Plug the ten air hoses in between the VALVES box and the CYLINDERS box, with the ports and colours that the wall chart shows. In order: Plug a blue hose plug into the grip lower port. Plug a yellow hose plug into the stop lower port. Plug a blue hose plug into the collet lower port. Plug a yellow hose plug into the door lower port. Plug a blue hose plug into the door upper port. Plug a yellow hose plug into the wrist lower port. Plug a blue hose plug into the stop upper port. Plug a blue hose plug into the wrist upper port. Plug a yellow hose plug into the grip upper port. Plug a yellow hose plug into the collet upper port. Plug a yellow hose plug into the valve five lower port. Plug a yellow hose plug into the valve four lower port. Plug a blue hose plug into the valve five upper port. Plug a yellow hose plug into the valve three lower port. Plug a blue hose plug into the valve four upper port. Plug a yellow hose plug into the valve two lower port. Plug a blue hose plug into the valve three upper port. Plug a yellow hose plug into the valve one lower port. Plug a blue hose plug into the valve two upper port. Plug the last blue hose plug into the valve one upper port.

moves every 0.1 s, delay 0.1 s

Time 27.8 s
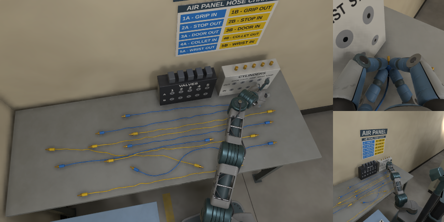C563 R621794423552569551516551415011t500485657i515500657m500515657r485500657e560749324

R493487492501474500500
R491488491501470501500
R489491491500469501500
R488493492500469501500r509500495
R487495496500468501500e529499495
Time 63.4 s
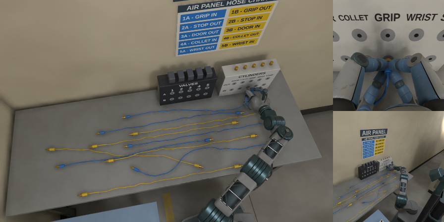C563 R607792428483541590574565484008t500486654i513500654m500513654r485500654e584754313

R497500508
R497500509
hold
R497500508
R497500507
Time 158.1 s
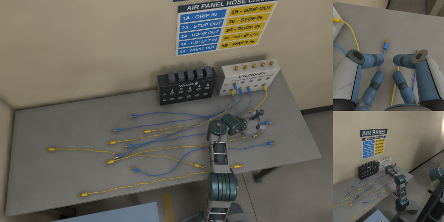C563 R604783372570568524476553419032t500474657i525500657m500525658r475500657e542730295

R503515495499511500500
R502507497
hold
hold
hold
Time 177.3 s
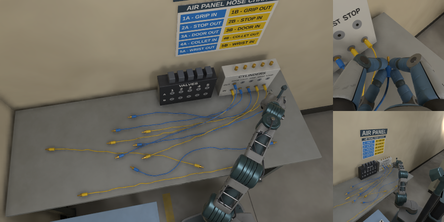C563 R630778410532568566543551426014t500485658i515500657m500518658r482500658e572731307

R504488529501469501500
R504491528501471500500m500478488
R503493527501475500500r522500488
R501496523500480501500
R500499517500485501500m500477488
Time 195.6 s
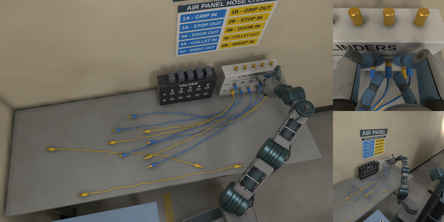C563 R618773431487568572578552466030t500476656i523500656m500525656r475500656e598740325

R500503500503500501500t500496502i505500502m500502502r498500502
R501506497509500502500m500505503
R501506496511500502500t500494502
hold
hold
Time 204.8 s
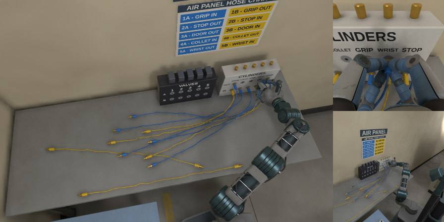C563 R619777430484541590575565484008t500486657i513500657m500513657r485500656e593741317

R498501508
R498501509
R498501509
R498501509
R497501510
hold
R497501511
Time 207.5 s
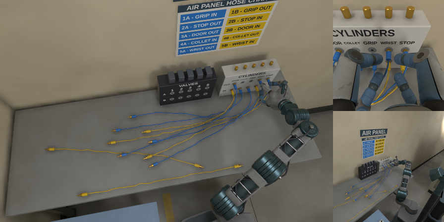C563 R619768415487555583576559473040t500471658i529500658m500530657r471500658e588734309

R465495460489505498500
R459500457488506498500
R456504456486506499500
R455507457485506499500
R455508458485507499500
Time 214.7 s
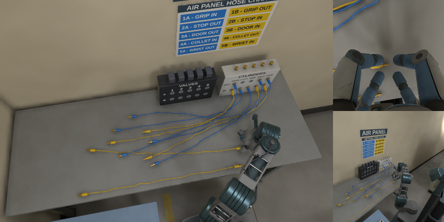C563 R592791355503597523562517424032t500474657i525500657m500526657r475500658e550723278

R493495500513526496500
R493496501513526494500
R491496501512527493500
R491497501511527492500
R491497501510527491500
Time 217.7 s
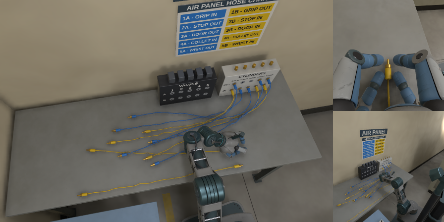C563 R585799352573568506458551425032t500474657i525500657m500526657r475500658e531735290

R500505500t500504500r505500500
R500503500t500505500i495500500m500496500r505500500
R501504500i495500500m500501501r499500500
Rt500505500i495500500r499500500
Rt500505500i495500500
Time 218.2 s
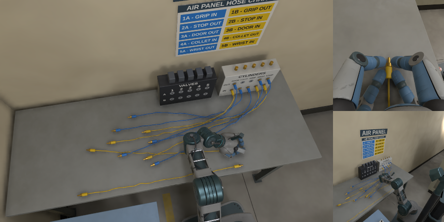C563 R585800352573568506458551425020t500481657i518500657m500520657r481500657e531735289

Rt500505500i495500500m500503501
Rt500505500i495500500
Rt500505500i495500500
Rt500498500i503500500m500495501r504500501
Rt500496500m500494501r505500501
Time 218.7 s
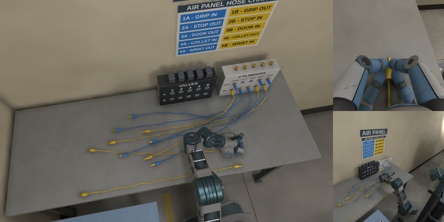C563 R585800352573568506458551425013t500488658i512500658m500520657r481500657e531735289

Rm500493502
Rm500494500r505500500
R501503501m500493499r506500499
Rm500493498r506500498
Rr507500497
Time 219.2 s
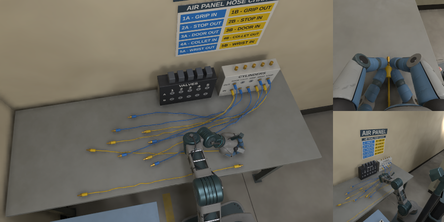C563 R584800352573568506458551425016t500484658i516500658m500519660r482500660e531735289

Rm500492497
hold
Rm500491496r508500496
hold
Rm500490495r509500495
hold
Rm500489495r510500495
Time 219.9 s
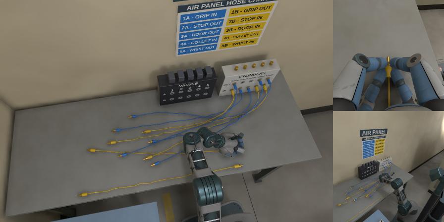C563 R585800352573568506458551425015t500484658i516500658m500518659r481500659e531736290

Rm500489495
Rm500489494r511500495
R501501500m500488494
R501498500r512500494
R501494500m500487494
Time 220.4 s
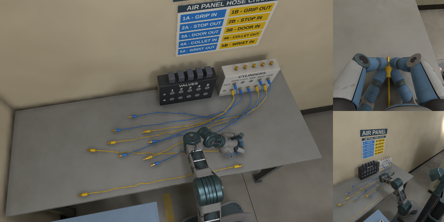C563 R585800352573568506458551425016t500484658i516500658m500519658r482500658e531735289

R501490501r513500494
R501488503501497500500m500486493
R503486507500493500500r514500493
R507483515500488500500m500485493
R512482527500481500500r515500493
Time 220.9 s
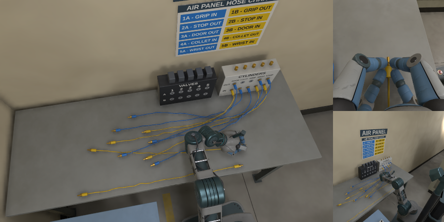C563 R586793356572568513466551421015t500484658i516500658m500518658r482500658e532733287

R516481536500475500500m500484492
R517481541501471500500r516500492e516494485
R518482543501469500500m500483492e518494486
R517483542501469501500
R517485543501468501500m500483491r517500492
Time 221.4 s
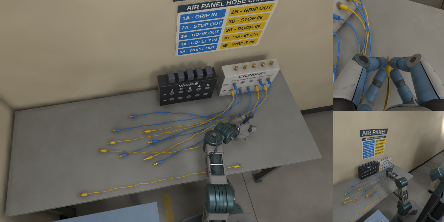C563 R595784378556569546508551414015t500484658i516500658m500518658r482500658e541729281

R517486543501468500500m500482491r517500491
R517486543501468500500r518500491
R517488544501468501500
R518488546501468501500m500481490
R517488548501468501500r519500490
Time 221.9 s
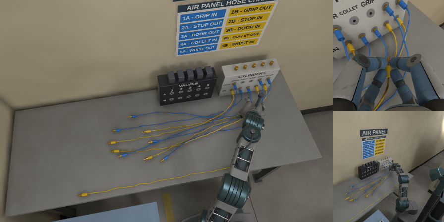C563 R603777402523569569553550432015t500484658i516500658m500518658r482500658e556730292

R516490548501470501500
R514493544501473501500m500480490
R510496536501478501500m500480489r520500490
R505499527501485501500m500479489r520500489
R502500516501491501500
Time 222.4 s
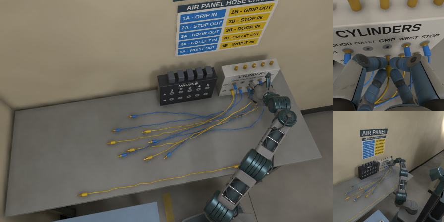C563 R608773422493569572576551459015t500484658i516500658m500518658r482500658e581738316

R500500507r521500489
R500500502501498501500m500479488
Rm500478488r522500488
hold
hold
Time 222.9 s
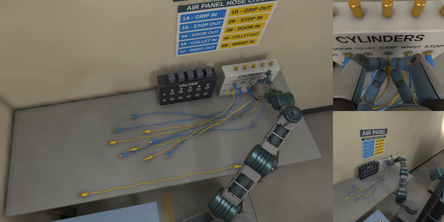C563 R607773424489568572577552462015t500484658i516500658m500518658r482500658e584739318

hold
Rm500477487r523500487
hold
hold
Rm500476487r524500487
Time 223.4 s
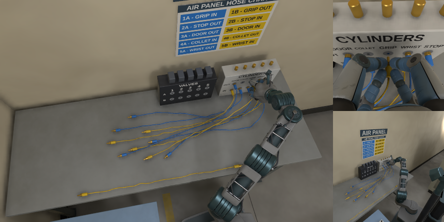C563 R607773424489568572577552462015t500484658i516500658m500518658r482500658e584739318

hold
R500500502m500476486r524500486
R500501504m500475486r525500486
R500501505
R500500505
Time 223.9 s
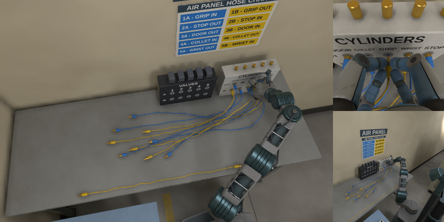C563 R607774426489568572577552462015t500484658i516500658m500518658r482500658e585739319

R499499505m500475485r525500485
R498500506m500474485r526500485
R499500504
hold
hold
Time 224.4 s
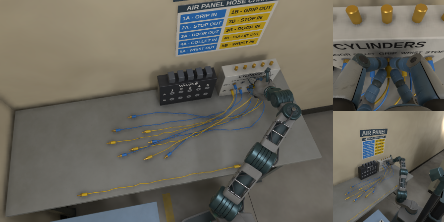C563 R607773428489569572577552462015t500484658i516500658m500517658r482500658e585740320

Rm500473484r527500484
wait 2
R500500503
R499500505m500472484r528500484
R499500506m500472483r528500483
R499500505501499500500e502505503
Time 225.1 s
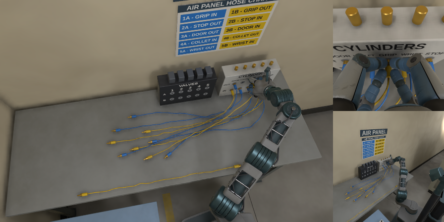C563 R607773428489569572577552462014t500484658i516500658m500517658r482500658e586740321

R499500505e502504503
R499501506m500472483r529500482e500504502
hold
R498501506502500500500m500471483
R498501506r530500482
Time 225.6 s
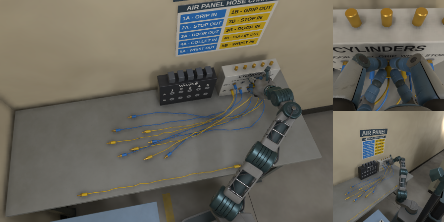C563 R607773429489568572577552463014t500484658i516500658m500517658r482500658e586741322

R498501506m500471482
R498502507r530500481
hold
R498501507m500470482
Rr531500480
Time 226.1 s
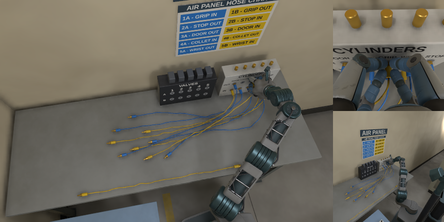C563 R607773430489568573577552463013t500485657i515500657m500517658r483500658e586741322

Rm500470481
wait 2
Rt500498501r531500480
R498501505505500501500t500494501i506500501m500473482r527500482
R499501503510500502500t500493501m500474482r526500482
R499501500514500502500t500483501i516500501m500482484r518500484
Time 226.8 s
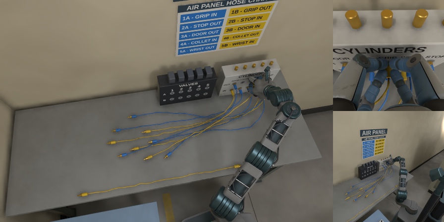C563 R607773430488565575577554465013t500484657i516500657m500517658r484500657e585741320

R499501499516500502500t500482501i517500501m500484485r515500485
R499501499513500502500t500482502i517500501m500487486r512500487
R499499500507500501500t500484503i515500502m500490490r511500489
R499498500i513500503m500492493r510500492
Rt500495502i502500501m500501502r501500501
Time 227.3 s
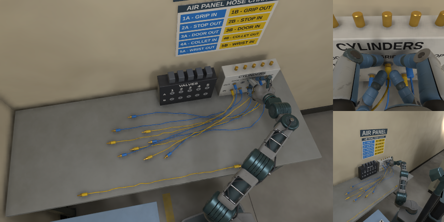C563 R607773429487548587575562477022t500472655i529500656m500512649r486500650e582742314

Rt500503500i492500499m500508507r493500506
R498500503t500507498i486500496m500505505r496500504
Rt500506499
Rr501500500
Rt500502500m500498500r502500500
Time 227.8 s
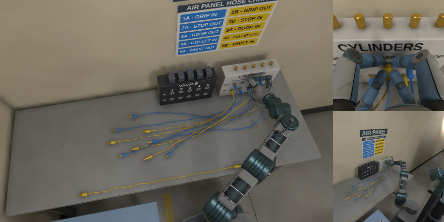C563 R607773429487548586575562477021t500476655i519500653m500516653r484500653e582742314

Rt500496503i509500504m500513505r487500505
Rm500516506r484500506
Rm500517506r483500506
Rt500496502i504500502m500508502r493500502
Rm500500499r501500500
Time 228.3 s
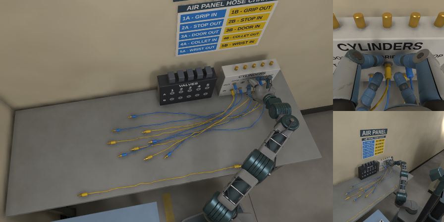C563 R607773429487549586575562477037t500475657i526500657m500531659r469500659e582742314

Rt500496502m500497499
Rt500496502m500497499r503500499
R499501502t500495502
R499508500504499501500
R500516497508498502500t500495502i502500501m500499500
R500515496507498501500t500495501i501500500
Rt500499500
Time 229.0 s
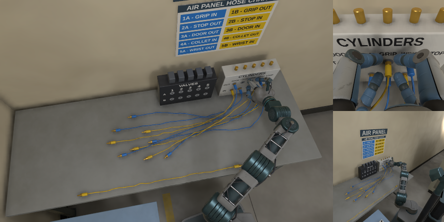C563 R607777428484542589574565483038t500470659i528500658m500528657r472500657e583744312

Rt500502499
R501500500t500506499i496500500m500497500r504500500
Rt500507499i495500500m500495500r505500500
Rt500506499m500495500r505500500
Rt500505500i495500500m500495500r505500500
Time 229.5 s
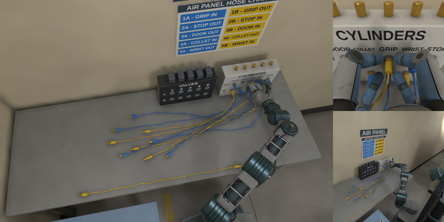C563 R607778428484541590575565484030t500475658i525500657m500525657r475500658e583744312

Rt500504498i493500497m500494497r507500497
Rt500502500i498500500m500498500r502500500
Rt500505498i492500497m500492497r508500497
Rt500500501i501500501m500501501r500500501
Rt500503501i498500501m500497501r503500501
Ri499500502r497500502
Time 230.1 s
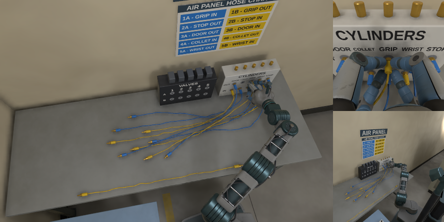C563 R607778428484541590575565484017t500481657i518500656m500518656r483500656e583744312

Rt500504501m500497501
Rt500505500i496500500m500496500
Rt500501500i495500500m500495500
Ri495500500m500499500
Rt500509495i488500494m500488494r513500494
Rt500517491i479500487m500478487r523500488
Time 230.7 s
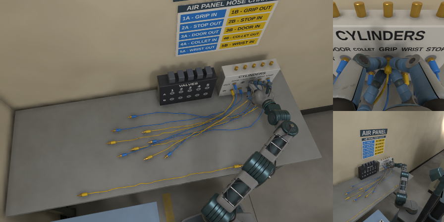C563 R607777428484541590575565484012t500484658i514500658m500515658r482500657e583744312

Rt500519490i476500484m500475484r525500486
Rt500519489i474500482m500473482r526500484
Rt500521488i472500480m500471480r528500482
Rt500522487i471500479m500470479r529500481
hold
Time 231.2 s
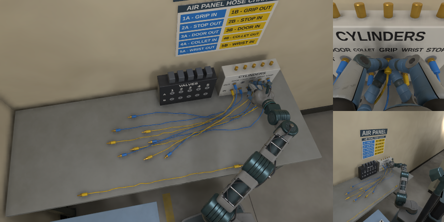C563 R607777428484540590575565484008t500486657i513500657m500514657r485500656e583744312

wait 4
R500500500
hold
R500499502
R500500503
R499500504
R499500505
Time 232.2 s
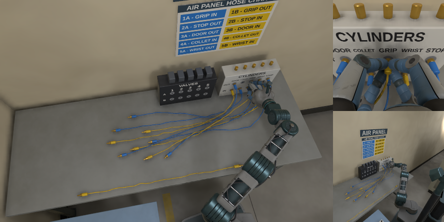C563 R607777428484541590575565484008t500486657i512500657m500513657r485500656e583744313

R499500506
R498501506
hold
R498501506
hold
R498501507
hold
